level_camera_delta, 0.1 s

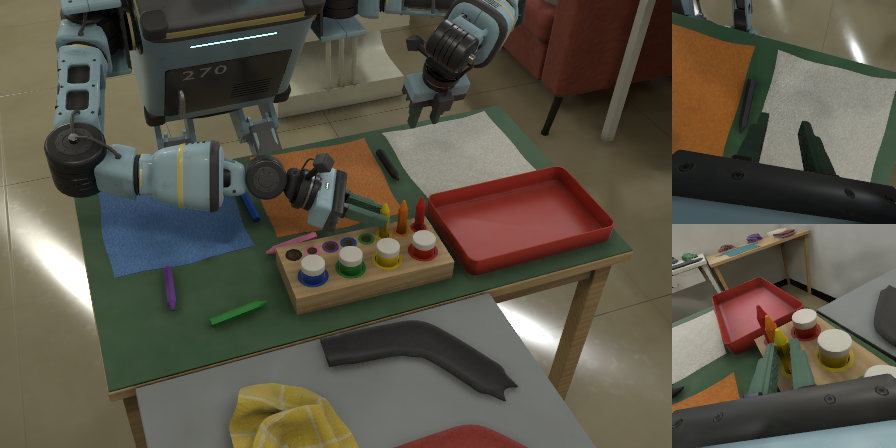R 88 885 1016, 94 34 -8, -8 -1 -100, 15. L 183 861 1277, -13 94 32, 94 1 35, 37. Base. Camera 1731, 1 67 75, 100 -1 0

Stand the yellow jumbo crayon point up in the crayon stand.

R500505500500500500494 L500500500 B500500500
